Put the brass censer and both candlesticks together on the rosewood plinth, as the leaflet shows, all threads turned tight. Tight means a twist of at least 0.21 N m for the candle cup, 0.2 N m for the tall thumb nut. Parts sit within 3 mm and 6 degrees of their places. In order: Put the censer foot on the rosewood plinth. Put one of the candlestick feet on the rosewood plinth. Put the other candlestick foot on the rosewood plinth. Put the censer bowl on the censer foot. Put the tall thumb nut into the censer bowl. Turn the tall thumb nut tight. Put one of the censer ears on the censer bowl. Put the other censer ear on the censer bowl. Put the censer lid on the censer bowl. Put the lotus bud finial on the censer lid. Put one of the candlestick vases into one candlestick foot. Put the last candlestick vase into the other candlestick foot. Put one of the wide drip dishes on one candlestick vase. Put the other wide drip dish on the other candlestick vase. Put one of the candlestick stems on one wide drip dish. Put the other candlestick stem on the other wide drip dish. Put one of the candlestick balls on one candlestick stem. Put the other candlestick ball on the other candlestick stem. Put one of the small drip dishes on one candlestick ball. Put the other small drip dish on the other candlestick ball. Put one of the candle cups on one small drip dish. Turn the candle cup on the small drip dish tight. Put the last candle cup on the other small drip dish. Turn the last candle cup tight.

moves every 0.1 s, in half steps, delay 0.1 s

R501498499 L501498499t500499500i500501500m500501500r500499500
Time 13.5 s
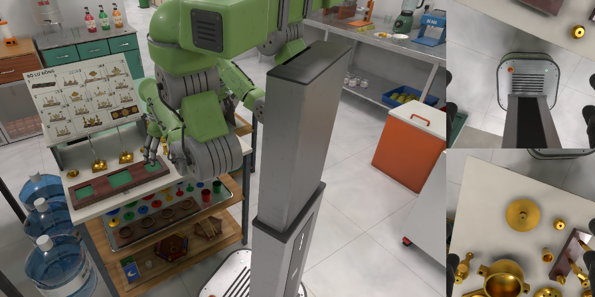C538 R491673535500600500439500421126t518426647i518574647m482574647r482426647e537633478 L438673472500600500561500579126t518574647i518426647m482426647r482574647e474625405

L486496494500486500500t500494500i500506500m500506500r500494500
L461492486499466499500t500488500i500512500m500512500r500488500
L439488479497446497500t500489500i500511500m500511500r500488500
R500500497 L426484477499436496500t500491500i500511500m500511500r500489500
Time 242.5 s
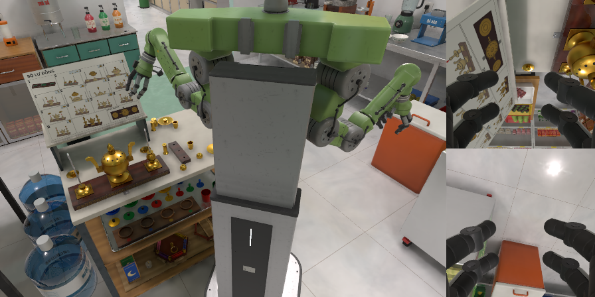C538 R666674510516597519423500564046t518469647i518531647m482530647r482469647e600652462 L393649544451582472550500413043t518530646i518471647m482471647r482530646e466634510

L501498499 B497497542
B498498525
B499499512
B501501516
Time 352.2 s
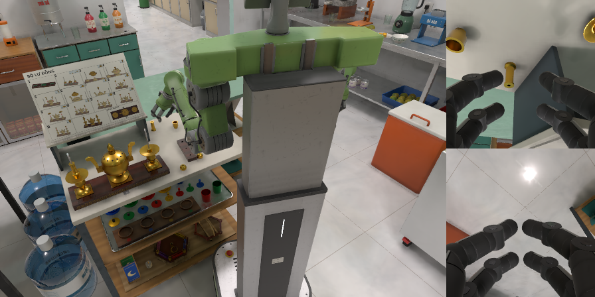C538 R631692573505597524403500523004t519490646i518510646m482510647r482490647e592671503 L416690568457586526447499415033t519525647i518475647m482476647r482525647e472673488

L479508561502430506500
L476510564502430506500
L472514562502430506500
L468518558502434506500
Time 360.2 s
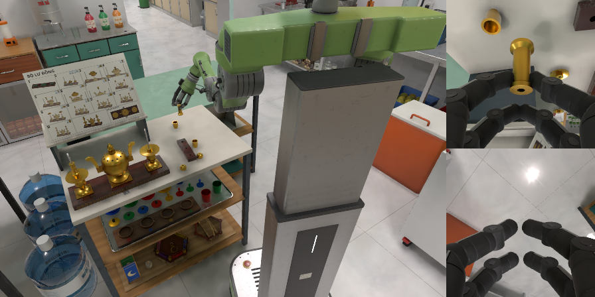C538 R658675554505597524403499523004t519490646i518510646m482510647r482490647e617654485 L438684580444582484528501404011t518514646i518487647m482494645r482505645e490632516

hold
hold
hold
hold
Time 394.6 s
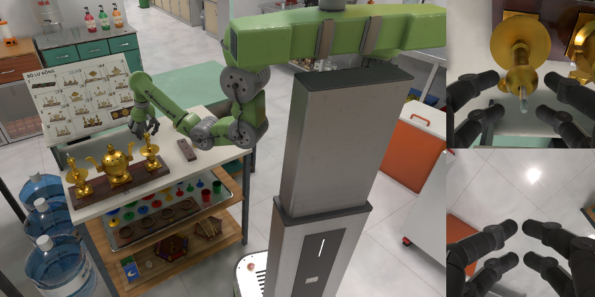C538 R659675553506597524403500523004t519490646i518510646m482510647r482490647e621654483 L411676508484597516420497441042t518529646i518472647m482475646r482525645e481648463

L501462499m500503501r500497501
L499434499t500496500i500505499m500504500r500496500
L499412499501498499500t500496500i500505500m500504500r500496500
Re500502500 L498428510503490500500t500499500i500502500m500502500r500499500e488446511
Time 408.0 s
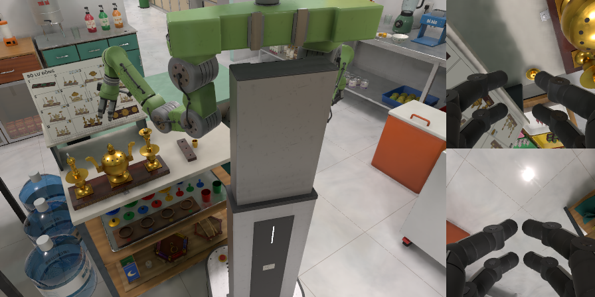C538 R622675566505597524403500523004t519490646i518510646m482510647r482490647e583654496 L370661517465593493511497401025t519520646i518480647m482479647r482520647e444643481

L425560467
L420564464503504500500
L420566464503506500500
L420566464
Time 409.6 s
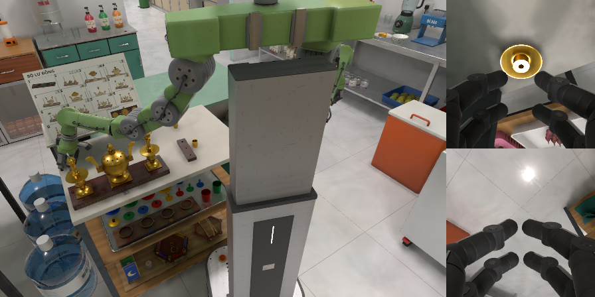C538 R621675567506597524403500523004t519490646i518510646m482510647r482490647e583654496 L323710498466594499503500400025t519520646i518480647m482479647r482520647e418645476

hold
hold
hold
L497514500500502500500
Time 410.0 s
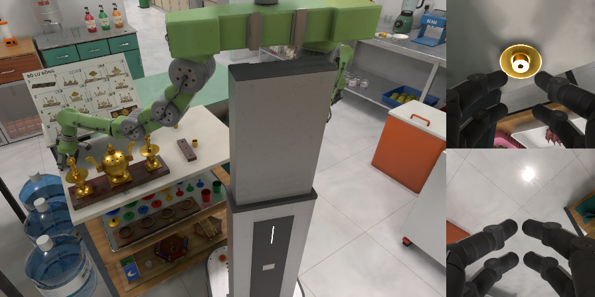C538 R621675566506597524403500523004t519490646i518510646m482510647r482490647e583654496 L323709498466594499503500400025t519520646i518480647m482479647r482520647e418646476

L492528500
L487532498
L489530499
L492526500
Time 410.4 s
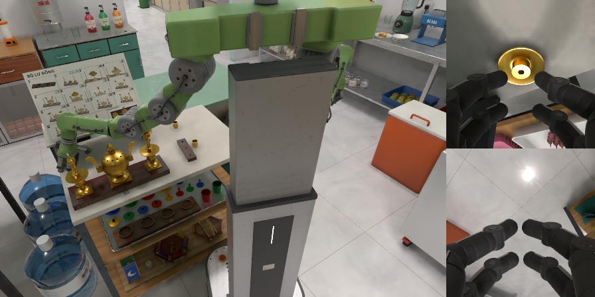C538 R621675566506597524403500523004t519490646i518510646m482510647r482490647e583654496 L321715498466594499502500400025t519520646i518480647m482479647r482520647e416644476

L493522498
L496516498
L499510499
hold
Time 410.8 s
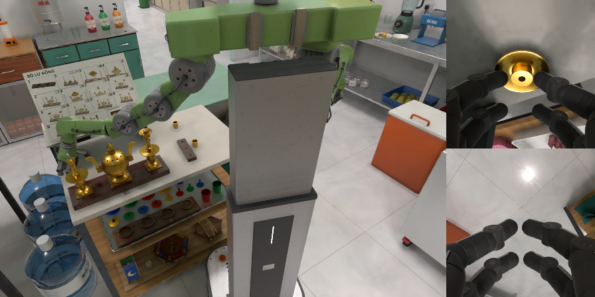C538 R622675566506597524403500523004t519490646i518510646m482510647r482490647e583654496 L319719498466594499502500400023t519519646i518480646m482479647r482520647e412641477

L503506497t500502501
hold
Lt500497501i500504500m500505500r500495500
hold
L503506497t500497501i500504500m500505500r500495500
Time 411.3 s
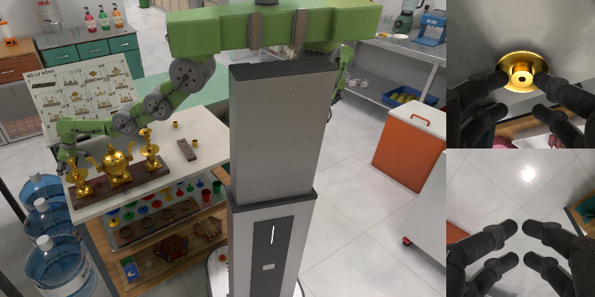C538 R622675566506597524403500523004t519490646i518510646m482510647r482490647e583654496 L319719498466594499502500400019t518517646i518482646m482481647r482518647e411640477

Lt500503500i500504500m500505500r500495500
Li500499500m500505500r500495500
Lm500505500r500495500
Lt500499500i500503499m500502499r500498499
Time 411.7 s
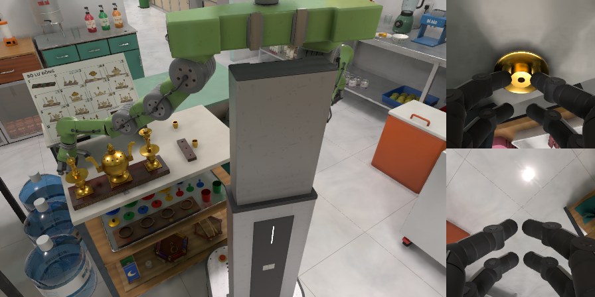C538 R622675566505597524403500523004t519490646i518510646m482510647r482490647e583654496 L319719498466594499502500400017t518517646i518484647m482487647r482513647e411640477

Lt500495499i500508498m500506497r500494497
Lt500492498i500513496m500510495r500490495
Li500514495
Lt500493498m500507497r500493497
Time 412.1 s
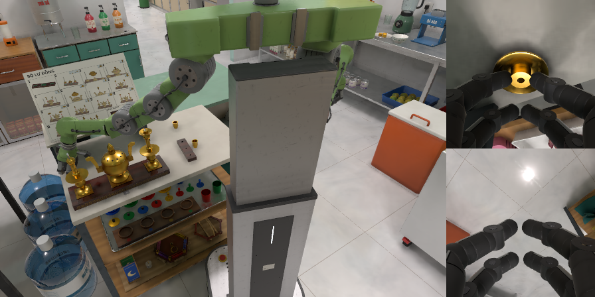C538 R622675566506597524403500523004t519490646i518510646m482510647r482490647e583654496 L319720498466594499502500400015t518515645i518484646m482493644r482507644e411640477

hold
hold
L521484497
L539460495
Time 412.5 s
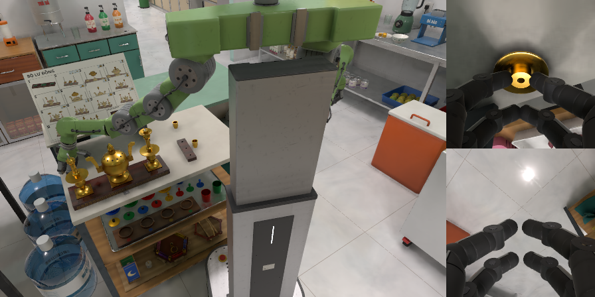C538 R622675566506597524403500523004t519490646i518510646m482510647r482490647e583654496 L319720498466594499502500400015t518515645i518485646m482494644r482506644e411640477

L545428487
L540404475
L532394464
L525392456
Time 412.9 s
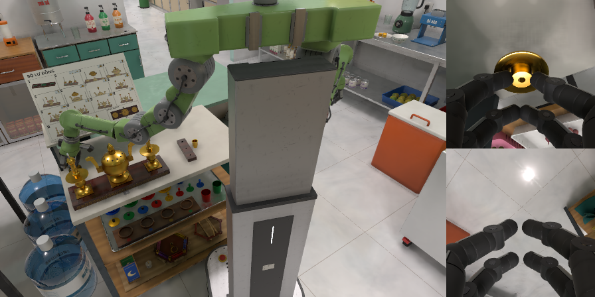C538 R621675566506597524403500523004t519490646i518510646m482510647r482490647e583654496 L326708496465594500502500400015t518516646i518485646m482494644r482506644e422649474

L521392454
L523392453
L527394452
L531396448
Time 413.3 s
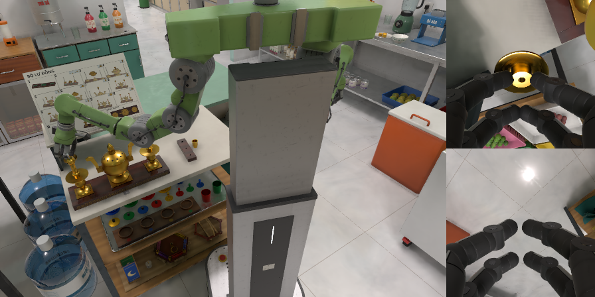C538 R621675566506597524403500523004t519490646i518510646m482510647r482490647e583654496 L331686487465594500502500400015t518516646i518485646m482494644r482506644e425648470

L537400443
L539404439500500497500
L541406434t500491497
L539414439
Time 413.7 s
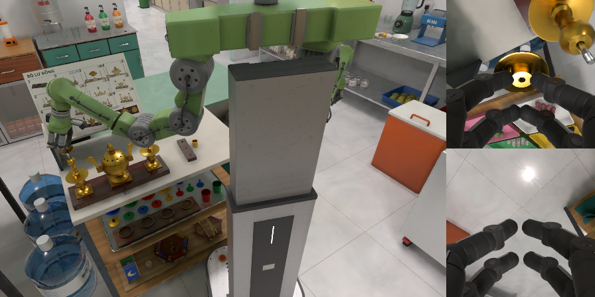C538 R621675566506597524403500523004t519490646i518510646m482510647r482490647e583654496 L338667477465594500502500400015t518516646i518485646m482494644r482506644e427645466

L534444448
L525480462
L514514477e515504492
L505528490e514510498
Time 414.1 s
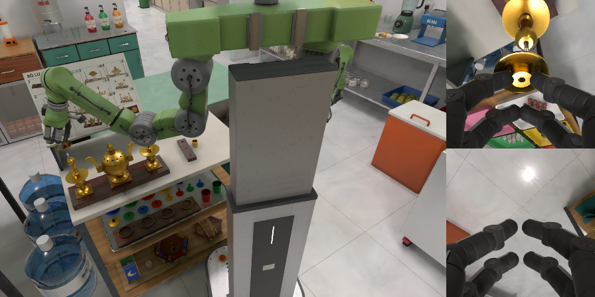C538 R622675566506597524403500523004t519490646i518510646m482510647r482490647e583654496 L345656467466594500502501400015t518516646i518485646m482494644r482506644e429641462

L501522499
L501508499
hold
L503498497
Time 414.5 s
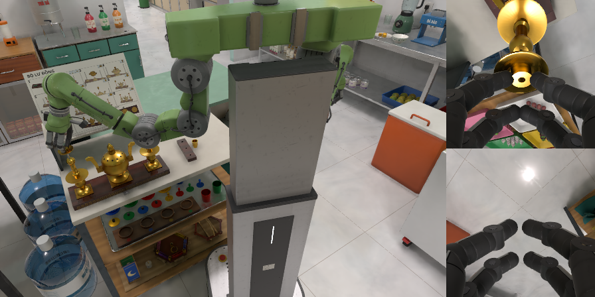C538 R621675566506597524403500523004t519490646i518510646m482510647r482490647e583654496 L346660466466594500502500400015t518516646i518485646m482494644r482506644e431643461

L503498497499500499500
L503502500496500501500
L503504503493500501500
L504508502
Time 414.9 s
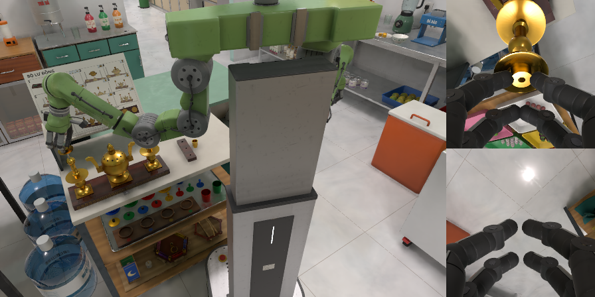C538 R622675566506597524403500523004t519490646i518510646m482510647r482490647e583654496 L346660466466594499502499400015t518516646i518485646m482494644r482506644e431643462

L501506499
L502508496i499512496
L502510496
L503510497
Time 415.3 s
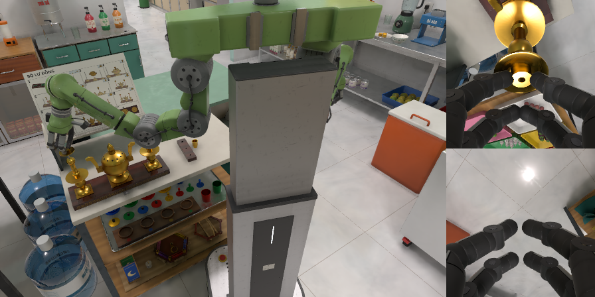C538 R621675567506597524403500523004t519490646i518510646m482510647r482490647e583654496 L346662466466594496502497400015t518516646i518485646m482494644r482506644e432644462

L501510499
L501512499
L501512499
L503510497
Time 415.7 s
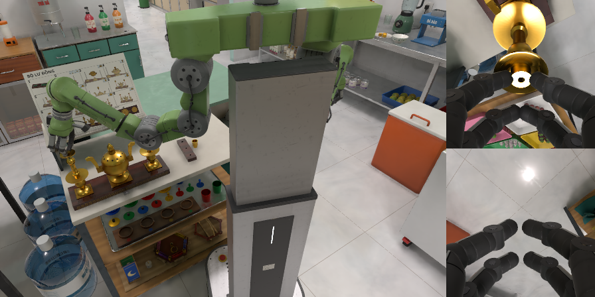C538 R621675566506597524403500523004t519490646i518510646m482510647r482490647e583654496 L346665466466594496502497400015t518516646i518485647m482494644r482506644e433645462

L503510497
L503510497
L501510499
hold
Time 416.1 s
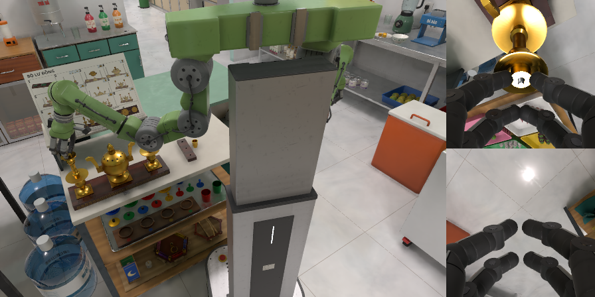C538 R621675566506597524403500523004t519490646i518510646m482510647r482490647e583654496 L346668466466594496502497400015t518515646i518485647m482494644r482506644e433647462

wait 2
L503500497t500493497i499509496m500504498r500496498
Lt500498499i500503499m500501499r500499499
Lt500501500i500499500m500499500r500501500
Lt500501500i500499500m500499500r500501500
Lt500502500i500498500m500498500r500502500
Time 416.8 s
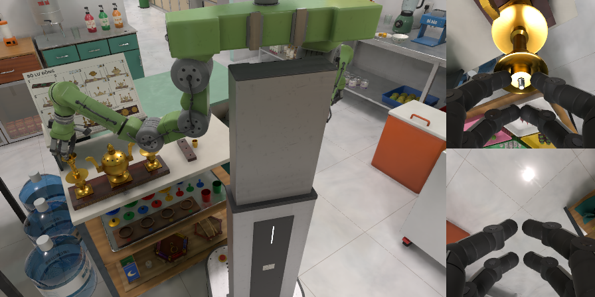C538 R622675566506597524403500523004t519490646i518510646m482510647r482490647e583654496 L346668466466594496502497400018t518517646i518483647m482492644r482507644e434647462

Lt500503500i500498500m500498500r500502500
Lt500505500i500496500m500496500r500504500
Lt500505500i500495500
Li500494500
Lt500504501i500495501
L503496497t500507501i500492501m500493501r500507501
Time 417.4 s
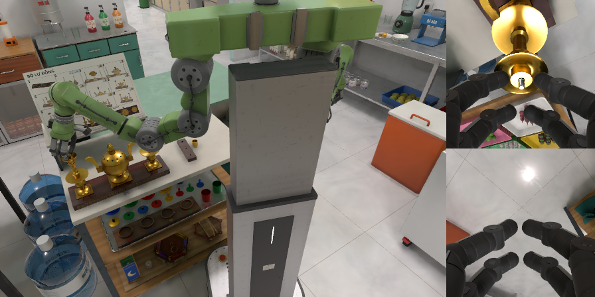C538 R622675566506597524403500523004t519490646i518510646m482510647r482490647e583654496 L346668466466594496502497400024t518520645i518481646m482488644r482511644e434647462

L511474501500504500500t500514501i500486501m500485502r500515502
L522454507500512500500t501516501i500484501m500485502r500516502
L537456526500534500500t501507500i500492500m500489501
L548476548500554497500t500498500i500500499m500494501r500506501
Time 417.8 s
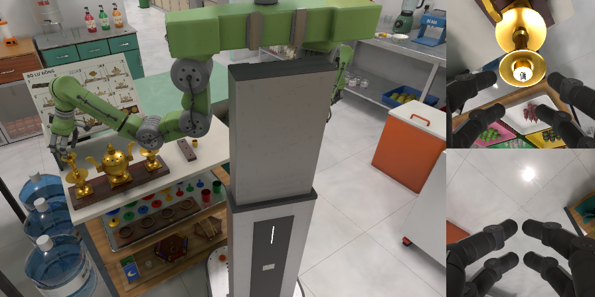C538 R621675566506597524403500523004t519490646i518510646m482510647r482490647e583654496 L349662467466594498496497400052t518535646i518467647m482475646r482525646e434645462

L552494561500566494500i500504500
L549506564499572493500t500496500r500502500
L546512564498574494500m500499500r500501500
L543514563496574496500
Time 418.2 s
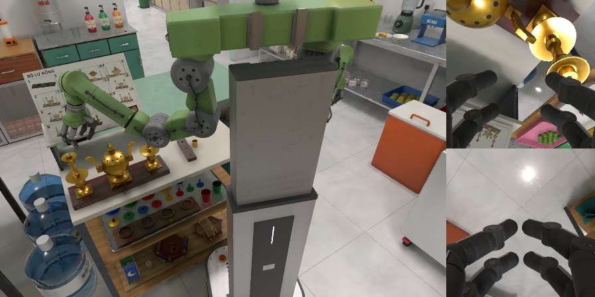C538 R622675566506597524403500523004t519490646i518510646m482510647r482490647e583654496 L359662481472595512450497413045t518530646i518470647m482471647r482529646e440644463

L543514563497574497500
L543514563499574496500
L543514561496572496500
L542512562495574497500
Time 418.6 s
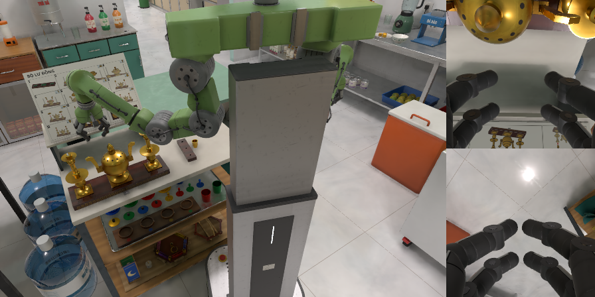C538 R622675566506597524403500523004t519490646i518510646m482510647r482490647e583654496 L367665495484596522413497450044t519530646i518470647m482471647r482529646e443642465

L540512560496574498500
L538512557496574498500
L539510556496574498500
L539510556497572500500
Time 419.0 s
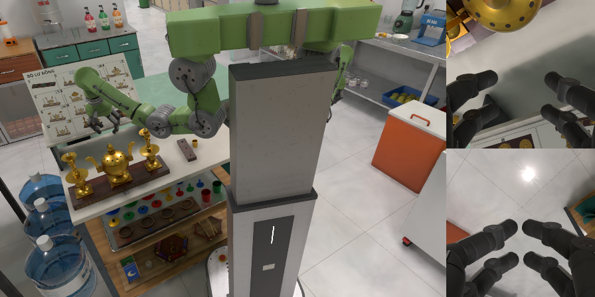C538 R622675566506597524403500523004t519490646i518510646m482510647r482490647e583654496 L375668508498597522400497501044t519530646i518470647m482471647r482529646e444638469

L542510553496572501500
L544510552496572501500
L547508552496574501500
L549508552497574503500
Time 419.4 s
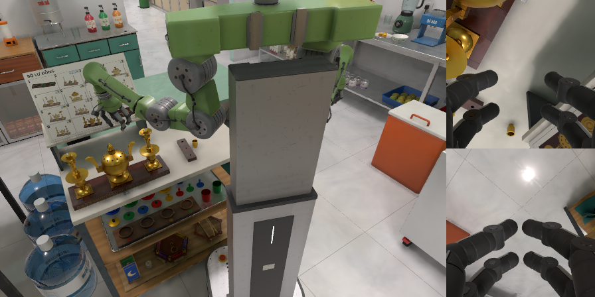C538 R622675566506597524403500523004t519490646i518510646m482510647r482490647e583654496 L384670519508598517414498551044t519530646i518470647m482471647r482529646e444633474

L552508550497574503500
L555510547498572504500
L560510546498572504500
L561510545498572504500
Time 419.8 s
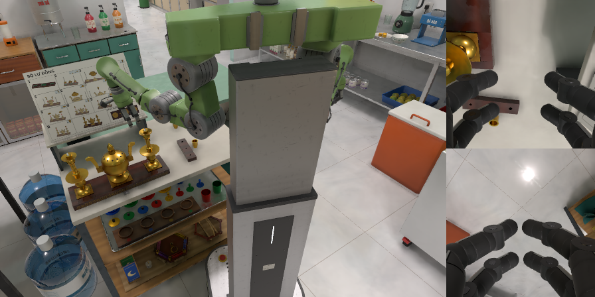C538 R622675566506597524403500523004t519490646i518510646m482510647r482490647e583654496 L396673531513599508457498590044t519530646i518470647m482471647r482529646e447629480

L563508543498572504500e520500522
L561510542500574506500e520506522
L558514544501574504500e520504522
L555516547501574504500e518500524
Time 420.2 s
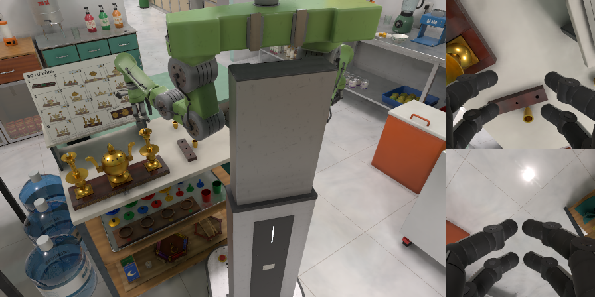C538 R622675566506597524403500523004t519490646i518510646m482510647r482490647e583655496 L407675540512599501502499600044t519530646i518470647m482471647r482529646e451629483

L552520553501572504500
L549524555501572504500
L545528562504572504500
L541532568504572504500
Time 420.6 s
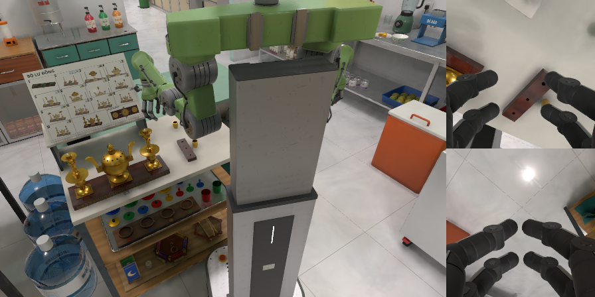C538 R622675566506597524403500523004t519490646i518510646m482510647r482490647e583655496 L417680551507600495552500585044t519530646i518470647m482471647r482529646e454629489

L535534573505572503500
L530536575505574503500
L522540576507574502500
L515542577507572502500
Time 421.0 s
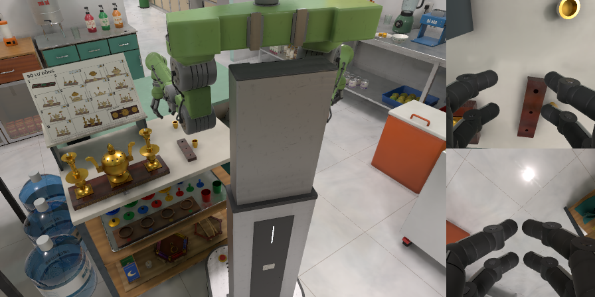C538 R622675567506597524403500523004t519490646i518510646m482510647r482490647e583655496 L424687567502600495588500547044t519530646i518470647m482471647r482529646e455629499

L510544574507572502500
L509548573507572502500
L508552563507564499500
L506554551507552499500
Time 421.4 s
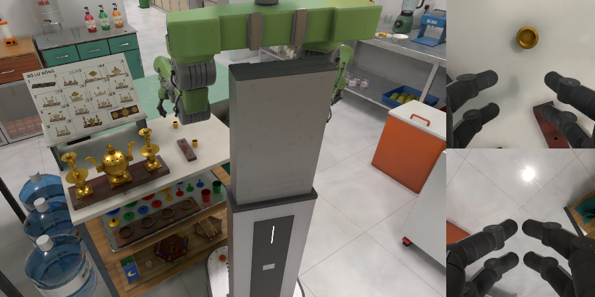C538 R622675567506597524403500523004t519490646i518510646m482510647r482490647e583655496 L426697583500600497600500497044t519530646i518470647m482471647r482529646e454629511

L501552528506532500500
L500546508504516502500
L497528497503506500500
hold
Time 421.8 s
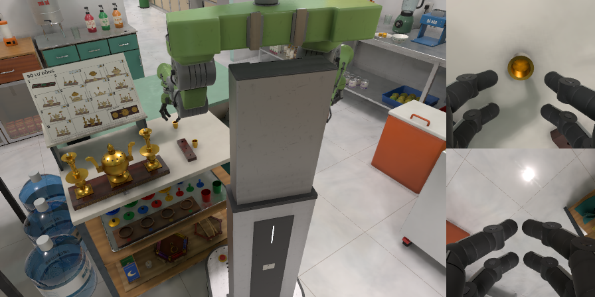C538 R622675567505597524403500523004t519490646i518510646m482510647r482490647e583655496 L427708588499600499597501476044t519530646i518470647m482471647r482529646e453629517

hold
hold
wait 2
L497498497
L496498498
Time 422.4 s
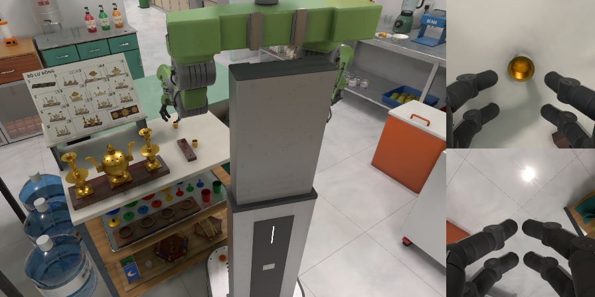C538 R622675567505597524403500523004t519490646i518510646m482510647r482490647e583654496 L427708588500600500597500476044t519530646i518470647m482471647r482529646e453630517

hold
hold
hold
L503512495
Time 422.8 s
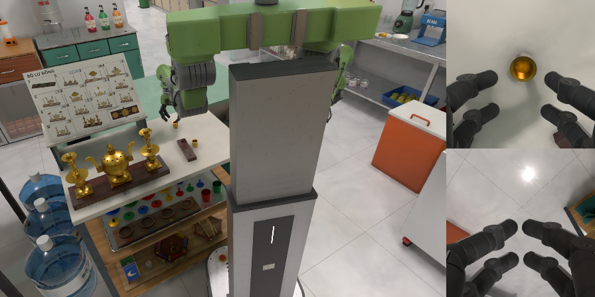C538 R622675566505597524403500523004t519490646i518510646m482510647r482490647e583654496 L426708588500600500597500476044t519530646i518470647m482471647r482529646e453630517

L505524493501500499500
L505532493
L500532497
L500530497
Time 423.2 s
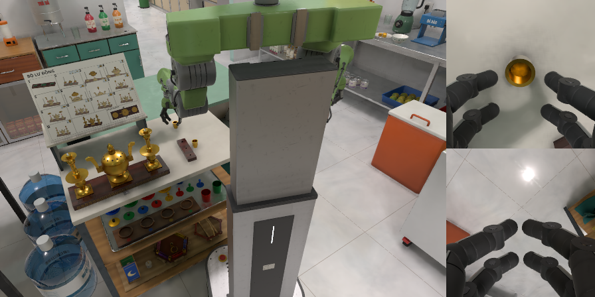C538 R622675566505597524403500523004t519490646i518510646m482510647r482490647e583654496 L427713588500600500597500476044t519530646i518470647m482471647r482529646e453632517

L500524497
L499516499
L499512499
hold
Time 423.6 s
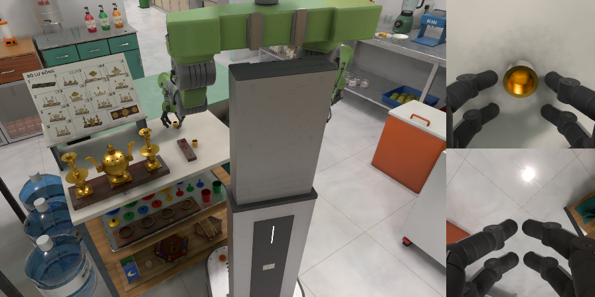C538 R622675567505597524403500523004t519490646i518510646m482510647r482490647e583654496 L426718588500600500597500476044t519530646i518470647m482471647r482529646e452633518

hold
hold
Lt500498500i500503500m500503500r500497500
Lt500492500i500509500m500508500r500492500
Lt500489500i500512500m500512500r500488500
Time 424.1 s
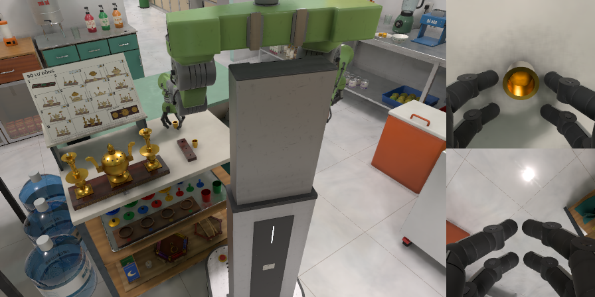C538 R622675566505597524403500523004t519490646i518510646m482510647r482490647e583654496 L426719588500600500597500476038t519527646i518473647m482473647r482527646e452633518

Lt500489500i500512500m500512500r500488500
Lt500498500i500504499m500504499r500496499
Lt500495498i500510496m500508497r500492497
Lt500489495i500518492m500513494r500487494
